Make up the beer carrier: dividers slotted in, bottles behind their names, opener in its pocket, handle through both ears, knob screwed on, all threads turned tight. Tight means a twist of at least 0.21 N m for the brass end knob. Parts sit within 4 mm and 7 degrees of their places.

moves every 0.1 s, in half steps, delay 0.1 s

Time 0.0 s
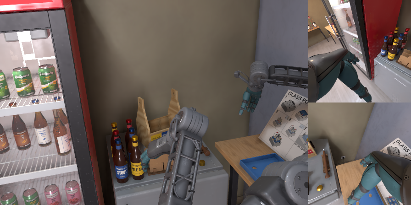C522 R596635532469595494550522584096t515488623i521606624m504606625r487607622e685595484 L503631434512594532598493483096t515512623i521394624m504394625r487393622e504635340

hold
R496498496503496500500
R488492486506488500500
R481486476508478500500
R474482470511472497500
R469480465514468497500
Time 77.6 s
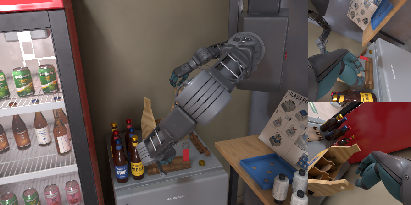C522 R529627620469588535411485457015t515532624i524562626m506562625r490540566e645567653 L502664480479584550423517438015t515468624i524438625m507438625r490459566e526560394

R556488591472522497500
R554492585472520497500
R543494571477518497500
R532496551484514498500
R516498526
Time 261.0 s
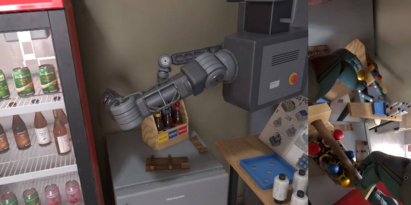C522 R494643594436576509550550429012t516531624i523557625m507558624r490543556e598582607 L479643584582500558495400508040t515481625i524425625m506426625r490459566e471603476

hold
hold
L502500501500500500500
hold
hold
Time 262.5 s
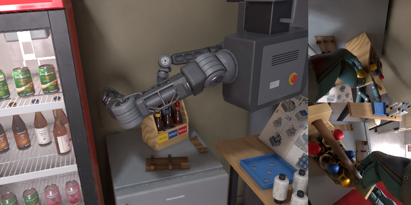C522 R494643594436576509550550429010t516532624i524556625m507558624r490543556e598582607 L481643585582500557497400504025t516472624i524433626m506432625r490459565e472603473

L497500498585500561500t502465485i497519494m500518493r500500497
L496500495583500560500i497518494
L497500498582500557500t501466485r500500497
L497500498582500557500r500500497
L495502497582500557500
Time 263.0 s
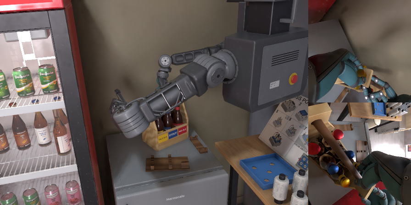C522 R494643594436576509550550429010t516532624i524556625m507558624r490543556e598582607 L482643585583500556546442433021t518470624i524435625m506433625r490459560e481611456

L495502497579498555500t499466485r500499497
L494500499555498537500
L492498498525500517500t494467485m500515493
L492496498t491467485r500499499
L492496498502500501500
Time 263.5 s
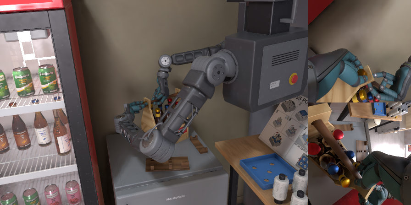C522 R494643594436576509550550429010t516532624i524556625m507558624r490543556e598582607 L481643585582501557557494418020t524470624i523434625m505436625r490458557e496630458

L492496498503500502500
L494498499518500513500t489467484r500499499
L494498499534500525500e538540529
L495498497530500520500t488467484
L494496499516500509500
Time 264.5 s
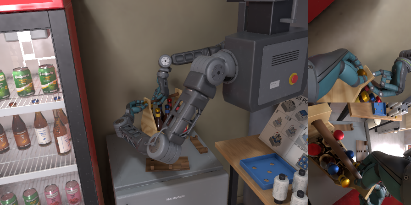C522 R494643594436576509550550429010t516532624i524556625m507558624r490543556e598582607 L481643585582501557556520419020t523469624i523434625m504436625r490457555e504638464

L494498499532500521500
hold
hold
hold
Lt494483494i500510497m501507497
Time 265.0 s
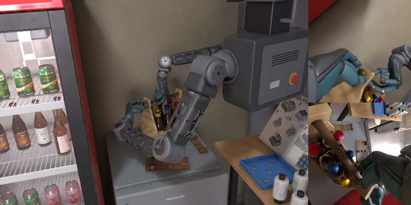C522 R494643594436576509550550429010t516532624i524556625m507558624r490543556e598582607 L481643585582500557554534423019t524469624i523433626m504436625r490457555e507641469

Lt500501500i500501500m500501500
Lt499502500i500498500m500498500
L497496498t498504500i499496500m500496500
Lt495510500i500491499m500491499r500501503
Lt492510500m501490499r500501505
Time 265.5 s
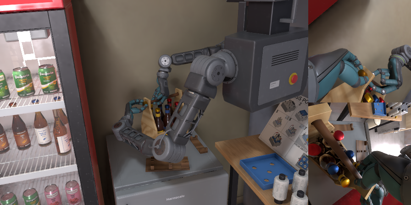C522 R494643594436576509550550429010t516532624i524556625m507558624r490543556e598582607 L480643584582501558554536423030t524475624i523428625m504431625r490457556e507641469

Lt492507500i501497500m502494500r500501505
Lt495502500m502499500r500501505
Lt497500500r500501505
Li500501500m500501500r500501504
Rt505536483 Lr500501503
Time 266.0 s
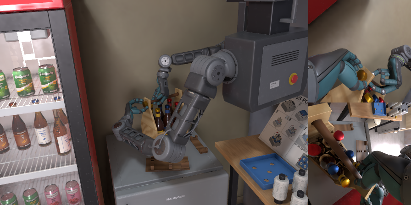C522 R494643594436576509550550429010t516532624i524556625m507558624r490543556e598582607 L480643585582501557553536423041t516481624i524425625m506425625r490459564e507641469

hold
hold
Rt502519493i498493497m499489495 L482500487
Rt499500500i500499500m500499500 L465494473t500506500i500493500m500493500
Rt500498500i500502500m500502500 L466476459t500514500i500485500m500485500
R502498501t500497500i500504500m500504500 L481456454e486478457
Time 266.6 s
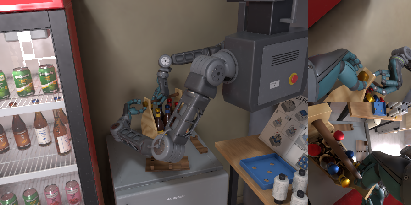C522 R494643594436576509550550429013t516530624i524557625m507558625r490543556e598582607 L476642581582500557553536423048t515484624i524422625m506422625r490460566e505640467

R510484499t500492500i501512500m500511500r500499502 L496440451m500492500e493478445
R521466496t500499500i500505500m500503500r500498504 L503432451500502500500e511490453
R530456497t500490500i500513500m499512500r500499505 L506442457e517496463
R535454495t500480500i499522500m499521501r500499506 L507456469
R544452489t500480500i499522500m499522501r500499505 L501474482
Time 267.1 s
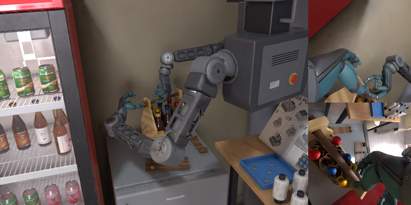C522 R499636594436576509550550429034t515522624i524570625m507570625r490541561e604578613 L475627569582501557553536423070t515495624i524411625m506411625r490460566e507636456

R550454485m500514500r500499504e545470534
R547462488i500505500
R536472491
R518484492
R506494497
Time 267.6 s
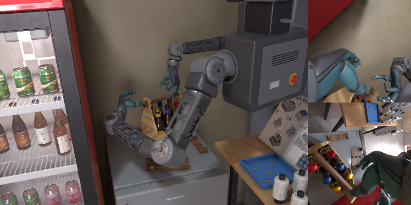C522 R510626590436576509550550429070t515504624i524589625m507589625r490540566e613573619 L475625568582501557553536423070t515495624i524411625m506411625r490460566e506636455

hold
hold
Ri500501500m500499500
Rt500496501i498505501m499489498
Rt500490500i495511500m498466482
Rt500486499i494513499m499460463
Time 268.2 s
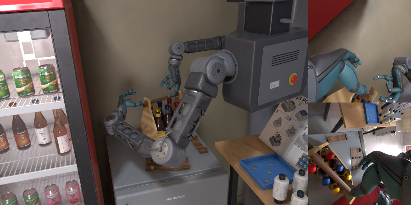C522 R510626590436576509550550429071t515502625i523593626m506581624r490540566e613573619 L475625568582501557553536423070t515495624i524411625m506411625r490460566e507636455

Rt500488498i494510498m501469459
Ri496505498m501488472
hold
Rm500499494
Rm500500496
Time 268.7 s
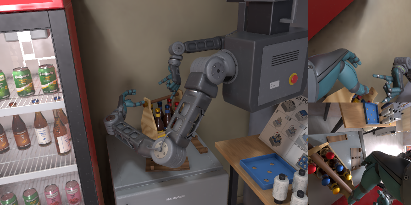C522 R510626590436576509550550429070t515488623i516602625m506544578r490540566e613573619 L475625568582501557553536423070t515495624i524411625m506411625r490460566e507636455

hold
hold
hold
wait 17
R502502501499508502500t500516501i500489500
R503504502495516504500
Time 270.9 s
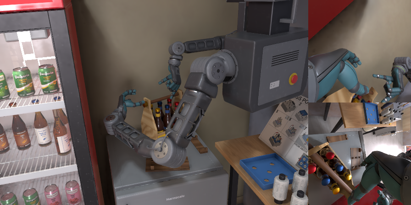C522 R510626590436576510548550428065t515492624i515600626m506544575r490540566e613573619 L475625568582501557553536423070t515495624i524411625m506411625r490460566e507636455

R505506503491526507500t500514501i500490500
R506506501490532508500t500512500i500490500
R506506501489534510500t500513500i500488500
R506508501489534510500t500512500i500489500e533498515
R508508502489536510500t500500499i500498500e530500513
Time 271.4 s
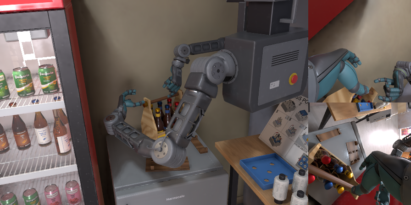C522 R512628591434572522523546414032t515515625i516579626m506544575r490540566e621574623 L475625568582501557553536423070t515495624i524411625m506411625r490460566e507636455

R508508502490536508500t500509499i500491499m500500498r500500499e526502511
R506508501488536509500t500502500i500495500m500500499r500500501e524498510
R505508503489536510500t500503500r500500501e523494509
R507506504489534510500t500506499i500493499r500500501
R506508501489534510500t501519496i502480495m500500497r500500497
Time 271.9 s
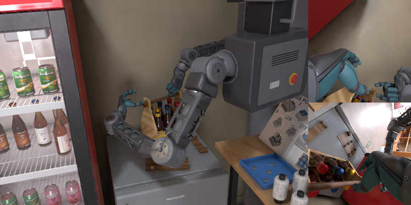C522 R513630593437570535493539408025t515519624i516574626m506543574r490540566e626574625 L475625568582501557553536423070t515495624i524411625m506411625r490460566e507636455

R506506501489536510500t500504500i500495499m501500500r500500499
R505506503489536510500t500494501i499508501m500500501r500500501
R505506503488536509500r500500502
R505508503488536509500i499507501m500500501
R506508501490536508500
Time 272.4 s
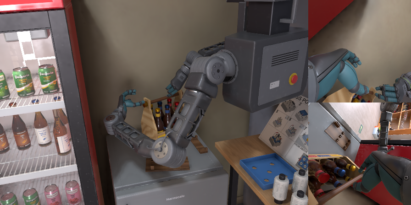C522 R515631594445568548457527414023t515521624i515573625m506543574r490540566e631576626 L475625568582501557553536423070t515495624i524411625m506411625r490460566e506636455

R505508503490536508500
R503506502489536510500
R505506503489536510500
R504506505489536510500
R504508505489536510500
